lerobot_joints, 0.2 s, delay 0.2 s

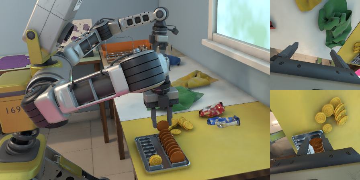R joints 113 28 -111 107 -73 76 -18, 403 -87 58, 0 -1 -100, 100 1 0, 42. L joints 115 44 -102 70 109 -109 29, 490 309 181, -14 0 -99, 4 -100 0, 110. Torso joints 238. Base. Camera 194 -941 514, 13 93 -35, 98 -17 -7
{"right_j1.pos": 113.4, "right_j2.pos": 28.4, "right_j3.pos": -111.0, "right_j4.pos": 107.1, "right_j5.pos": -72.9, "right_j6.pos": 76.0, "right_j7.pos": -17.9, "right_grip.pos": 38, "left_j1.pos": 114.9, "left_j2.pos": 44.1, "left_j3.pos": -101.5, "left_j4.pos": 70.2, "left_j5.pos": 108.7, "left_j6.pos": -108.8, "left_j7.pos": 29.1, "left_grip.pos": 100, "t1.pos": 238.0, "forward.pos": 0.0, "left.pos": 0.0, "turn_left.pos": 0.0}

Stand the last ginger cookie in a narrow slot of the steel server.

{"right_j1.pos": 111.7, "right_j2.pos": 27.9, "right_j3.pos": -112.1, "right_j4.pos": 107.2, "right_j5.pos": -75.0, "right_j6.pos": 74.6, "right_j7.pos": -17.5, "right_grip.pos": 36, "left_j1.pos": 114.9, "left_j2.pos": 44.0, "left_j3.pos": -101.5, "left_j4.pos": 70.2, "left_j5.pos": 108.7, "left_j6.pos": -108.8, "left_j7.pos": 29.1, "left_grip.pos": 100, "t1.pos": 238.0, "forward.pos": 0.0, "left.pos": 0.0, "turn_left.pos": 0.0}
